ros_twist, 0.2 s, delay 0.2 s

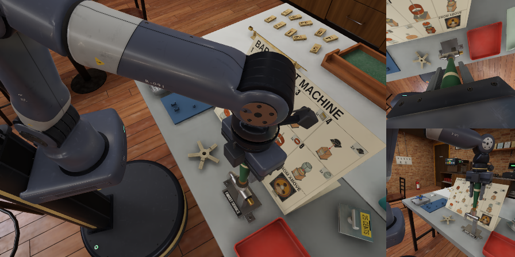R 499 -238 230, 1 0 -100, 30 -95 0, 40. Base. Camera 400 -405 646, 3 57 -82, 97 -20 -11

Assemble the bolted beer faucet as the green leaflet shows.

twist: {linear: {x: 0.001, y: -0.001, z: 0.000}, angular: {x: -0.01, y: -0.01, z: 0.84}}
gripper: {position: 0.002}
cmd_vel: {linear: {x: 0.000, y: 0.000}, angular: {z: 0.00}}
